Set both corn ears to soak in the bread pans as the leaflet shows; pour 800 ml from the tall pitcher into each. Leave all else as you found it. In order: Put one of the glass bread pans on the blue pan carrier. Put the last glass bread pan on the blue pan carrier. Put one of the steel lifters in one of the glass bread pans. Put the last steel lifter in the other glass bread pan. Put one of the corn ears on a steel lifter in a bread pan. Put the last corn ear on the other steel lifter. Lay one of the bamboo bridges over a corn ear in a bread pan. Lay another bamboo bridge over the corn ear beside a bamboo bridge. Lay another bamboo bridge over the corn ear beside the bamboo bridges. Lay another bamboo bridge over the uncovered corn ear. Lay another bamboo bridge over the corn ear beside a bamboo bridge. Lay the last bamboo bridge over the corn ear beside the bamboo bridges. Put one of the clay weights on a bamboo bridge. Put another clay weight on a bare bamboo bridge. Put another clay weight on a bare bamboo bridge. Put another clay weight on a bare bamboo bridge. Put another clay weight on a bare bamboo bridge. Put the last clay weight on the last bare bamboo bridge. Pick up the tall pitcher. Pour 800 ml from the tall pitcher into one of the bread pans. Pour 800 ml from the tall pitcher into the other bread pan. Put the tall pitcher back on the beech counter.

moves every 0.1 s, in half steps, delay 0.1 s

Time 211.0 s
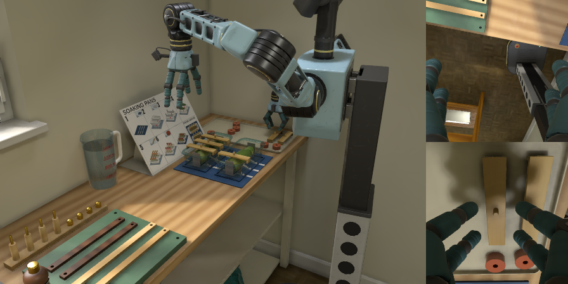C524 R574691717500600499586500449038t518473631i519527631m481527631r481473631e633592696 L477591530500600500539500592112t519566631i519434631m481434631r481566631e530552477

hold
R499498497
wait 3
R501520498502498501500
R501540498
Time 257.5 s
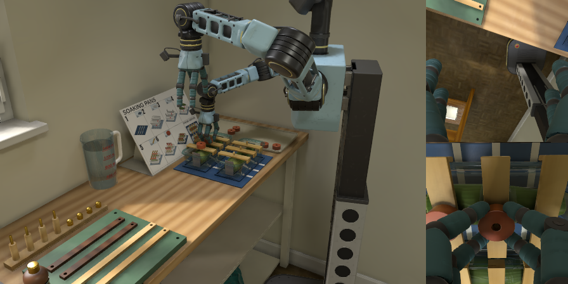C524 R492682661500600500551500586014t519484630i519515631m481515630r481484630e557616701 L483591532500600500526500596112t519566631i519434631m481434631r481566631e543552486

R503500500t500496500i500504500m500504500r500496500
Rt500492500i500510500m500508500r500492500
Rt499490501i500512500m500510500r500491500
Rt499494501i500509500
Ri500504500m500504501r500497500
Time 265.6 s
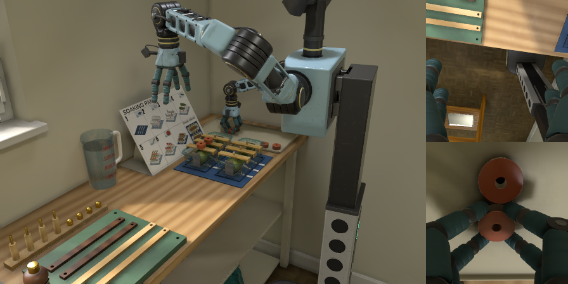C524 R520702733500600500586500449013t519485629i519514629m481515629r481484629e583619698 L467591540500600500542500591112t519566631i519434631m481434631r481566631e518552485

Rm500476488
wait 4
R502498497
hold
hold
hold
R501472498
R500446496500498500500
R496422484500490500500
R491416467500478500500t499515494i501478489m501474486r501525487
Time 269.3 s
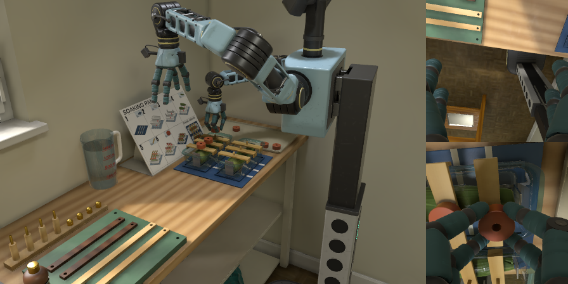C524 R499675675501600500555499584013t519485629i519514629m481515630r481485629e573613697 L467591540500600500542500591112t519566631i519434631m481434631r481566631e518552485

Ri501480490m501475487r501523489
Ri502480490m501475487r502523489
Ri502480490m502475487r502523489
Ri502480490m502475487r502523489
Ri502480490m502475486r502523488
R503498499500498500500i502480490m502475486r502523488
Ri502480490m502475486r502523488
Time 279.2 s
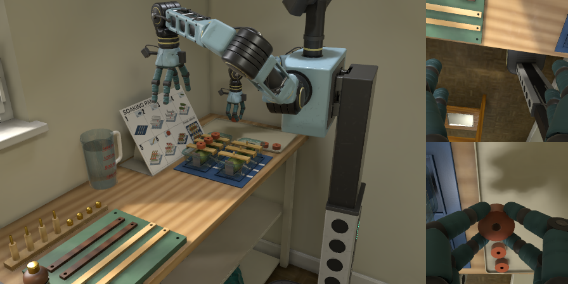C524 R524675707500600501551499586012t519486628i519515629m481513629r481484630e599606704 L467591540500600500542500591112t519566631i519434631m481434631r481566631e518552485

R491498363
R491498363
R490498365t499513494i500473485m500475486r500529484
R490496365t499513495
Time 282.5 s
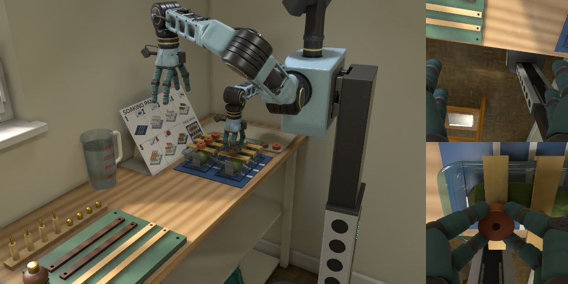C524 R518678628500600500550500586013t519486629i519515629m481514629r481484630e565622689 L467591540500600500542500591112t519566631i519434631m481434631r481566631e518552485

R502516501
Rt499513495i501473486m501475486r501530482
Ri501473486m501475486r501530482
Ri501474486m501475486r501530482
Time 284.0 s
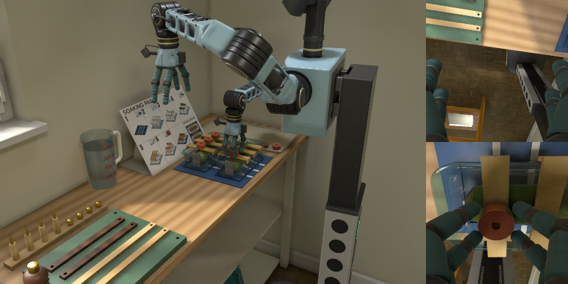C524 R518681628500600500550500586034t519475631i519524630m481525630r481475631e565623688 L467591540500600500542500591112t519566631i519434631m481434631r481566631e518552485

R503466502
R513452517
R529454542
R548470572
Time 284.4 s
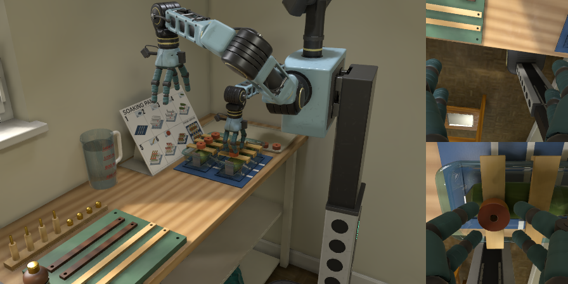C524 R519676629499600500550500586035t518474631i519525631m481526631r481474631e565621689 L467591540500600500542500591112t519566631i519434631m481434631r481566631e518552485

R564488597
R571502613
R575508618
R577512619
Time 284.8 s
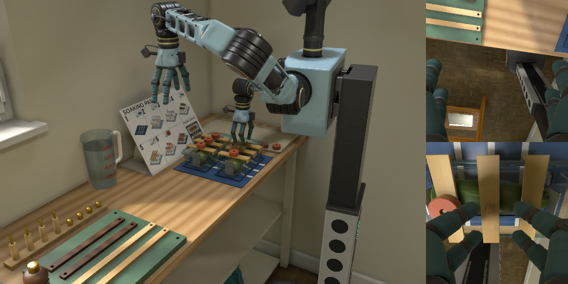C524 R529674645499600500550501586035t518474631i519525631m481526631r481474631e580616699 L467591540500600500542500591112t519566631i519434631m481434631r481566631e518552485

R577512619
R576512616
R575510618501500498500
R575512618
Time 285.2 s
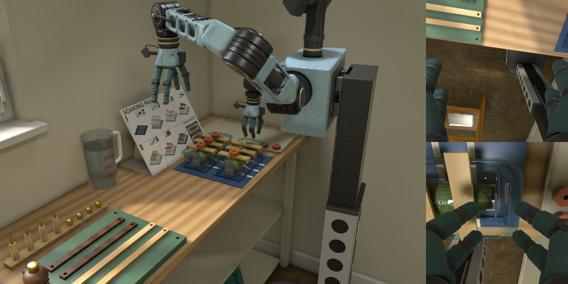C524 R541676665499600500550501586035t518474631i519525631m481526631r481474631e603608704 L467591540500600500542500591112t519566631i519434631m481434631r481566631e518552485

R575516618
R571532608t500502500i500497500m500497500r500503500
R561558593t500506498i500492498m500492498r500508498
R546574568t500502500i500498500m500498500r500503500
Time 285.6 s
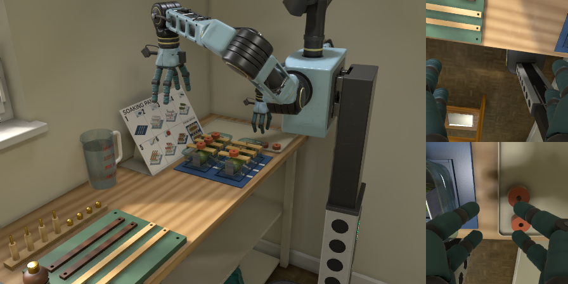C524 R553680684500600499550501587033t518475631i519524631m481525631r481476631e621598702 L468591540500600500542500591112t519566631i519434631m481434631r481566631e518552485

R526580538t500499501i500502501m500502501r500498501
R512564516t500497501r500496501
R505538503
hold
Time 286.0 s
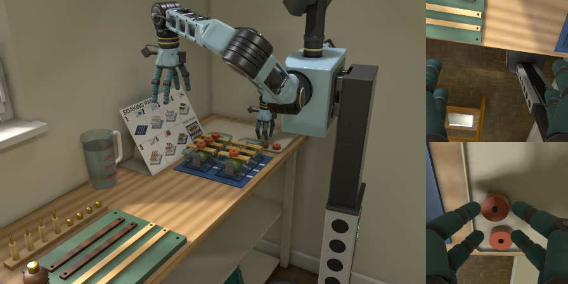C524 R557693691500600499550500587032t518475631i519524631m481524631r481476631e623598701 L467591540500600500542500591112t519566631i519434631m481434631r481566631e518552485

Rr500499500
hold
hold
hold
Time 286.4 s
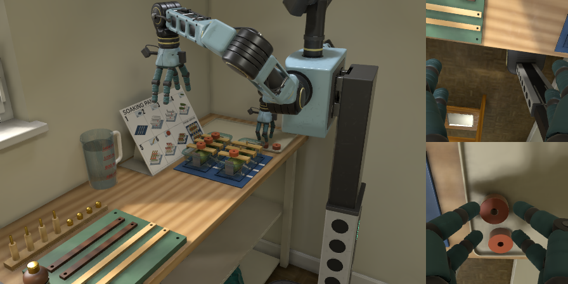C524 R558694691500600500550500586034t518475631i519525631m481525631r481475631e622599702 L468591540500600500542500591112t519566631i519434631m481434631r481566631e518552485

hold
R499500497
hold
R499498497
hold
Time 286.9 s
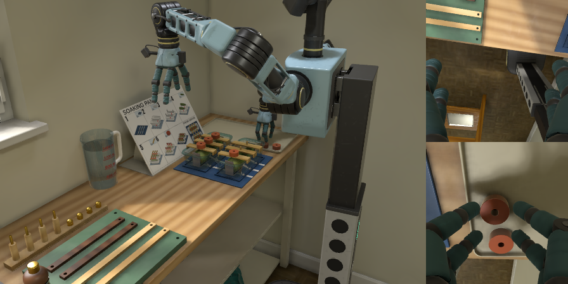C524 R557694691500600500550500586034t518475631i519525631m481525631r481475631e622599702 L467591540500600500542500591112t519566631i519434631m481434631r481566631e518552485

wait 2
R501516498500502500500
R504534498
R504546498
R503546499
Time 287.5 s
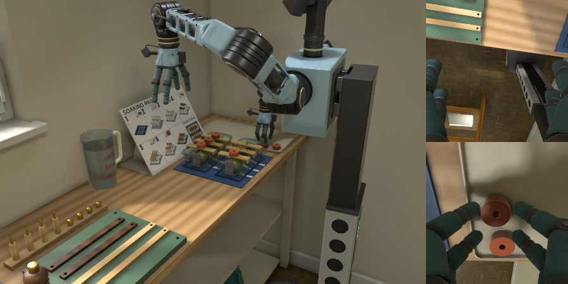C524 R557696691500600500551500586034t518475631i519525631m481525631r481475631e621600702 L467591540500600500542500591112t519566631i519434631m481434631r481566631e518552485

R501532498
hold
hold
Rt500506500i500494500m500495500r500505500
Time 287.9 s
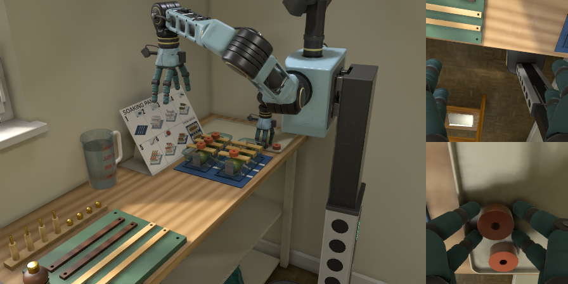C524 R557702691500600500551500586034t518475631i519525631m481525631r481475631e619603702 L467591540500600500542500591112t519566631i519434631m481434631r481566631e518552485

Rt500510500
Rt500505500m500495500r500505500
Rt500505500i500494500m500495500r500505500
Rm500495500r500505500
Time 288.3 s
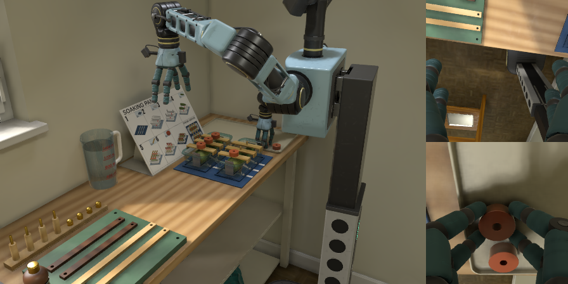C524 R557702691500600500551500586021t518482631i519520631m481521631r481479631e619603702 L467591540500600500542500591112t519566631i519434631m481434631r481566631e518552485

Rt500504499i500493498m500493498r500506498
Rt500514494i500479490m500479490r500521491
Rt500521489i500468482m500468482r500531483
Rt500517492i500474486m500474487r500526487
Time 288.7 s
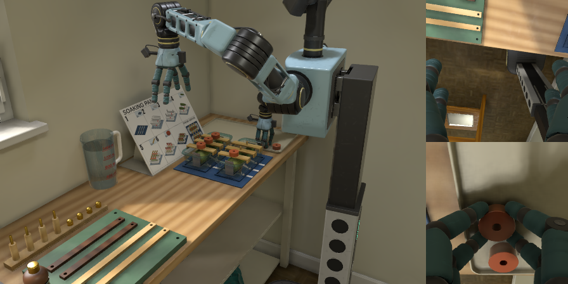C524 R557702691500600500551500586014t519485631i519515631m481516631r481483631e619603702 L467591540500600500542500591112t519566631i519434631m481434631r481566631e518552485

Rt500515493i500476488m500477489r500524488
hold
hold
R503476499r500525488
R503450499
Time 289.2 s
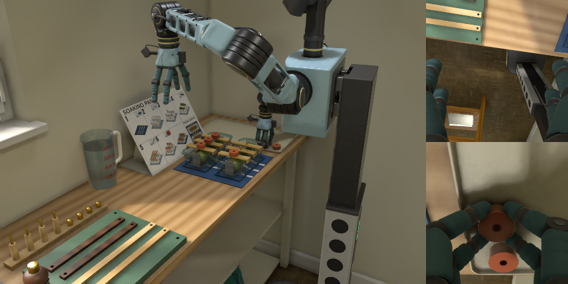C524 R557702691500600500551500586011t519487629i519514630m481515630r481484630e619603702 L467591540500600500542500591112t519566631i519434631m481434631r481566631e518552485

R501416498
R499394497
R494382487
R486384473
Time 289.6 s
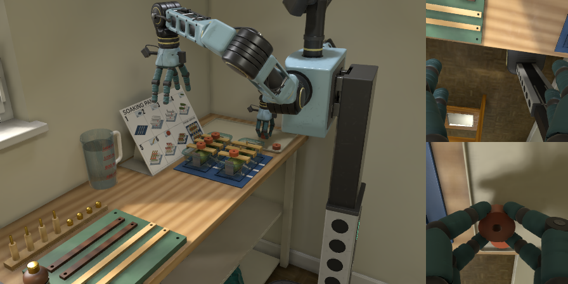C524 R557688691500600500551500586011t519487629i519514630m481515630r481484630e623597701 L467591540500600500542500591112t519566631i519434631m481434631r481566631e518552485

R469404445
R455430423t499514494i500475487m500476488r500525487
R441458406
R436480396e405550521
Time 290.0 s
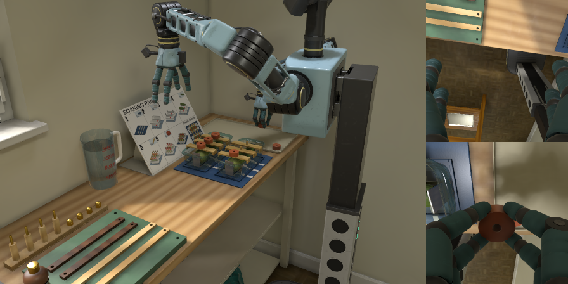C524 R552673682500600500551500586011t519487629i519514630m481515630r481484630e623595701 L468591540500600500542500591112t519566631i519434631m481434631r481566631e518552485

R433492392
R434496390
R434498390
R434500390
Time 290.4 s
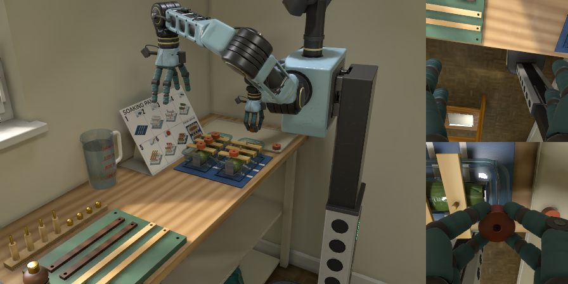C524 R540671664501600500551500586011t519487629i519514630m481515630r481484630e606604704 L467591540500600500542500591112t519566631i519434631m481434631r481566631e518552485

R435502393
R437504397
R451514416
R467522442
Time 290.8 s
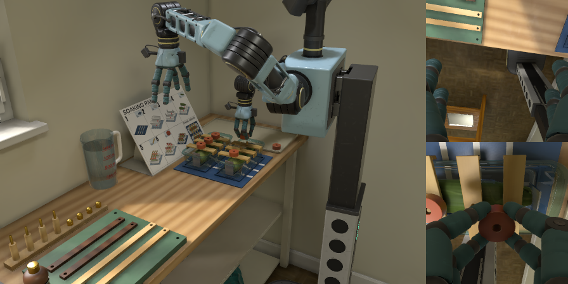C524 R529672646501600500551499586011t519487629i519514630m481515630r481484630e585614701 L467591540500600500542500591112t519566631i519434631m481434631r481566631e518552485

R484520468
hold
hold
hold
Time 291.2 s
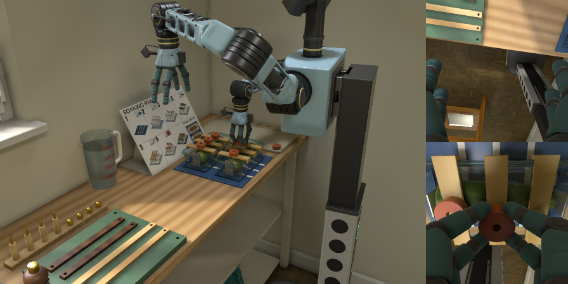C524 R526675641501600500551500586011t519487629i519514630m481515630r481484630e577618697 L467591540500600500542500591112t519566631i519434631m481434631r481566631e518552485

hold
hold
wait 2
R503498502
hold
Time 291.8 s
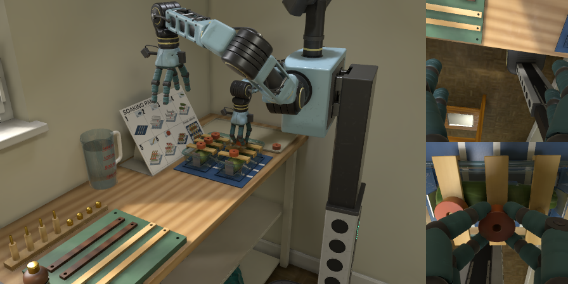C524 R525675641500600500551500586011t519487629i519514630m481515630r481484630e577618697 L467591540500600500542500591112t519566631i519434631m481434631r481566631e518552485

hold
hold
R503510499
R503520499502498501500
R503524499i501475487m501476488r501525487
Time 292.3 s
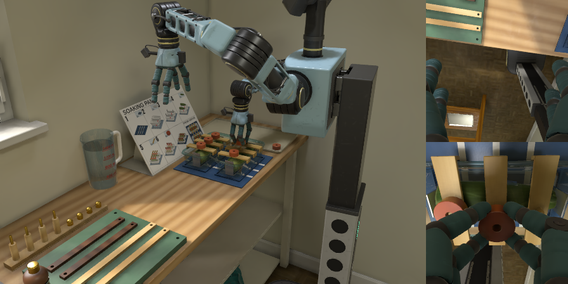C524 R526675641500600500551500586011t519487629i519514630m481515630r481484630e577618697 L467591540500600500542500591112t519566631i519434631m481434631r481566631e518552485

R503524499i501475487m501476488r501525487
R503524499i501475487m501476488r501525487
R503524499i501475487m501476488r501525487
Ri501475486m501476488r501525486
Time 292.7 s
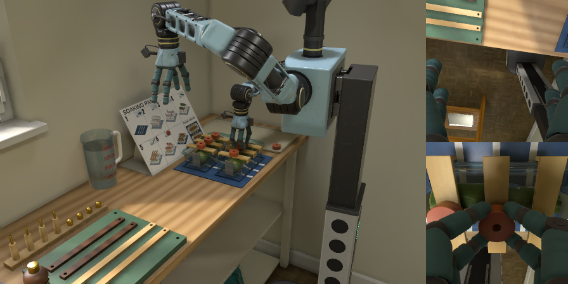C524 R526680641500600501550499586011t519487629i519514630m481515630r481484630e577619696 L467591540500600500542500591112t519566631i519434631m481434631r481566631e518552485

Ri501475486m501476488r501526486
R503502502i501475487m501476488r501525487
Rt499514494i501475486m501476488r501526486
Ri501475486m501475488r501526486
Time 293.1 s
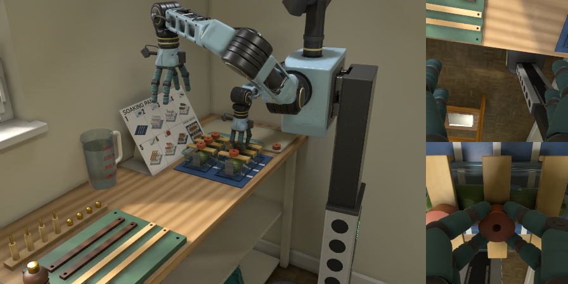C524 R526682641500600501550500587011t519487629i519514630m481515630r481484630e578620696 L467591540500600500542500591112t519566631i519434631m481434631r481566631e518552485

Ri501475486m502475487r501526486
Rt499507497i501486494m501487495r501514494
Rt501500500i500500501m500500499r500499500
Rt500498500i500502500m500502500r500498500
Rt500496500i500504500m500504500r500496500
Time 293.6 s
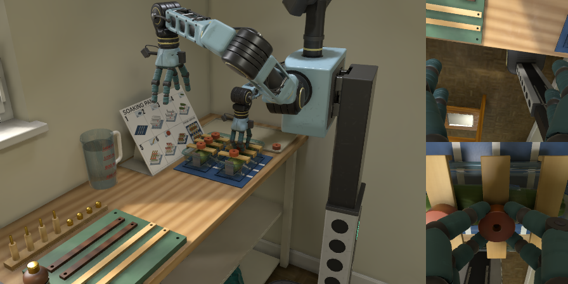C524 R526682641500600501550500586014t519485630i519516631m481517630r481483630e578620696 L467591540500600500542500591112t519566631i519434631m481434631r481566631e518552485

Rt499491500i500509499m500508500r500492500
Rt499490501i500510500m500510501r500491501
Rm500507501r500494501
Ri500503501m500503501
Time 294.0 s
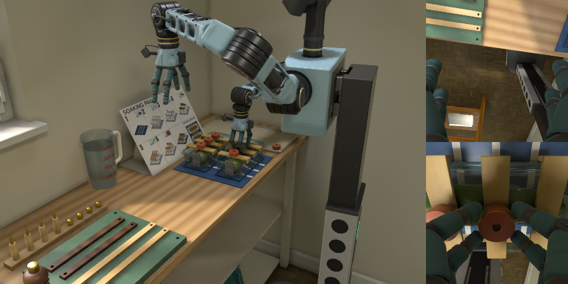C524 R526682641500600501550500586032t519476630i519524630m481525631r481475631e578620696 L467591540500600500542500591112t519566631i519434631m481434631r481566631e518552485

R503486499
R502464501
R515452513
R539454536
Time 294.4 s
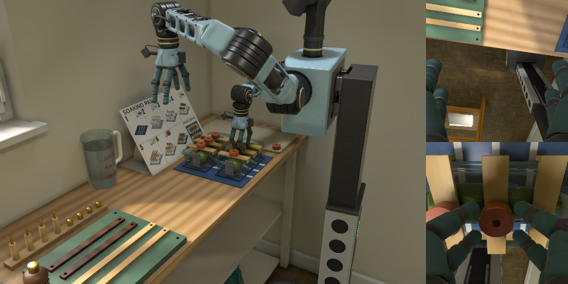C524 R526679641500600501550500586036t518474631i519526631m481526631r481474631e578619696 L467591540500600500542500591112t519566631i519434631m481434631r481566631e518552485

R566472561498500499500
R586490582
R598504594
R603510597
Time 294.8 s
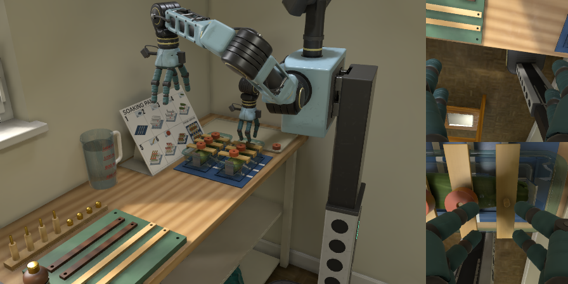C524 R536674651500600500550500586036t518474631i519526631m481526631r481474631e590613702 L467591540500600500542500591112t519566631i519434631m481434631r481566631e518552485

R603512597
R602512596
R602514599501502498500i500501500
R602516599
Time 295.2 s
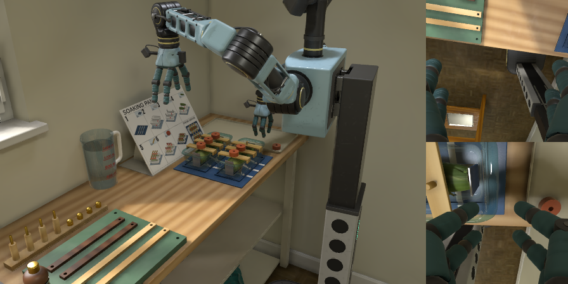C524 R553676668499600499550501586036t518474631i519526631m481526631r481474631e615602703 L468591540500600500542500591112t519566631i519434631m481434631r481566631e518552485

R596532590
R582558578
R560576556
R535582532
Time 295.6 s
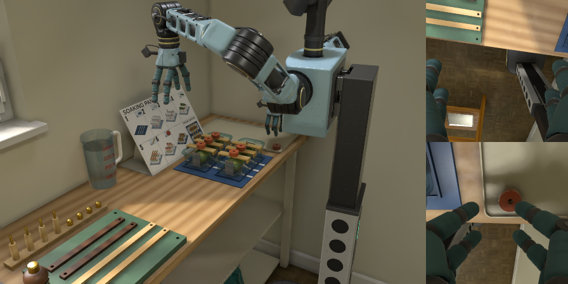C524 R568683682500600499551501586036t518474631i519526631m481526631r481474631e632589698 L468591540500600500542500591112t519566631i519434631m481434631r481566631e518552485

R515566513
R505538503
hold
hold
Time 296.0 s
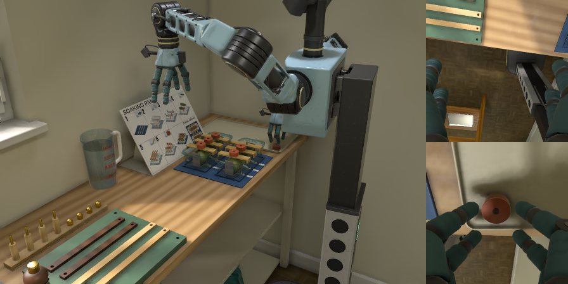C524 R571694686500600500551500586036t518474631i519527631m481526631r481474631e630591699 L467591540500600500542500591112t519566631i519434631m481434631r481566631e518552485

R502500497
hold
R501502498
R498516499
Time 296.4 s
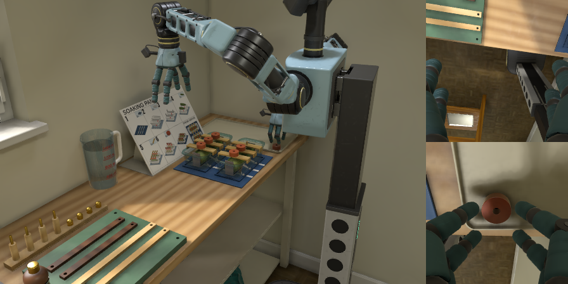C524 R571694685500600500551500586036t518474631i519527631m481526631r481474631e630592699 L468591540500600500542500591112t519566631i519434631m481434631r481566631e518552485

R497532498
R498542499
R501542498
R501530498
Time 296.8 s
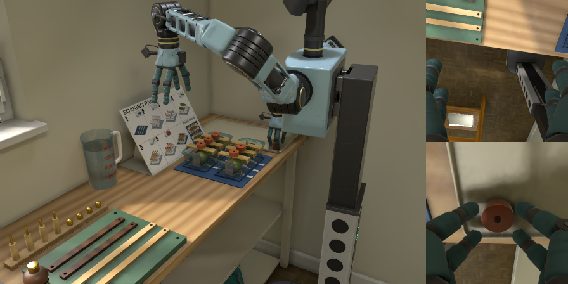C524 R571699685500600500551500586036t518474631i519527631m481526631r481474631e628594700 L467591540500600500542500591112t519566631i519434631m481434631r481566631e518552485

hold
hold
Rt500505500i500494500m500494500r500506500
Rt500503500i500496499m500496499r500504499
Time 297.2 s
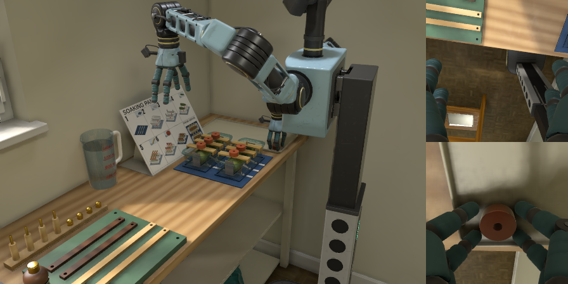C524 R570702685500600500551500586036t518474631i519526631m481526631r481474631e626597700 L467591540500600500542500591112t519566631i519434631m481434631r481566631e518552485

Rt500511497i500482494m500482494r500518494
Rt500504500i500495500m500495500r500505500
Rt500503501i500501501m500497501r500499501
Rt500507498i500489497m500490497r500511497
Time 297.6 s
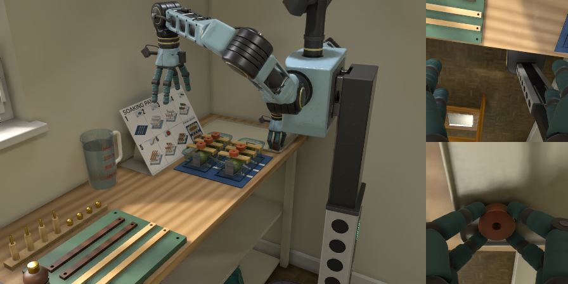C524 R570702685500600500551500586023t518480630i519519630m481518630r481481630e626597700 L467591540500600500542500591112t519566631i519434631m481434631r481566631e518552485

R503500499t500517493i500472487m500473487r500528487
Rt500525487i500462477m500463477r500538477
Rm500466478r500533479
Rt499525488i500463477m500465478r500534479
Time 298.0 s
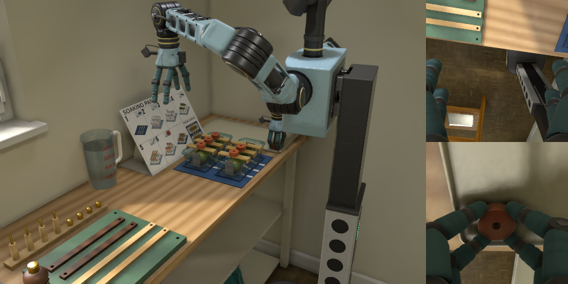C524 R571702685500600500551500586017t520483629i519516630m481514629r481487629e626597700 L467591540500600500542500591112t519566631i519434631m481434631r481566631e518552485

hold
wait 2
R501476498
R501450498
R496416495
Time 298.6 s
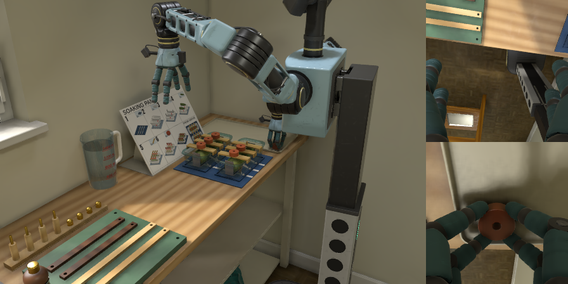C524 R570700685500600500551500586016t520484629i519516630m481514629r481487629e626596700 L467591540500600500542500591112t519566631i519434631m481434631r481566631e518552485

R489398487e535462483
R466400467e516486493
R442418448
R422444432
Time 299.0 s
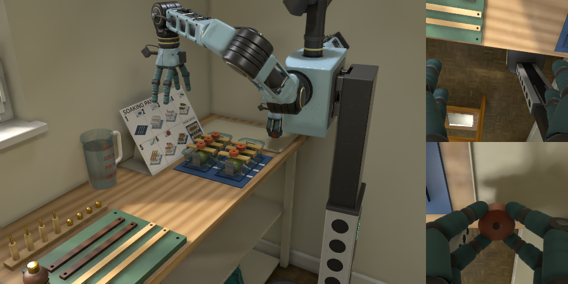C524 R567684682500600500551500586016t520484629i519516630m481514629r481487629e631590698 L468591540500600500542500591112t519566631i519434631m481434631r481566631e518552485

R409464422
R405476417
R403480416
R404480414
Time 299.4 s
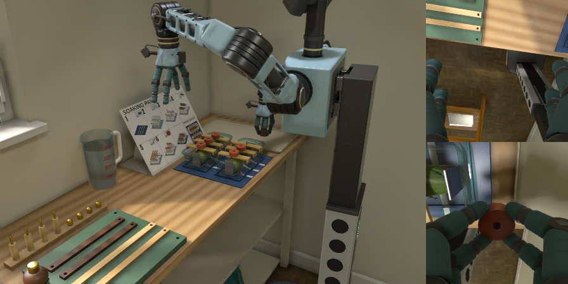C524 R552678670501600500551500586016t520484629i519516630m481514629r481487629e619599703 L467591540500600500542500591112t519566631i519434631m481434631r481566631e518552485

R407480416
R422484427e388546493
R438486443501498503500t499522490i500466480m500469481r500530482e411528490
R462492466t499516493i500473487m500476487r500523488
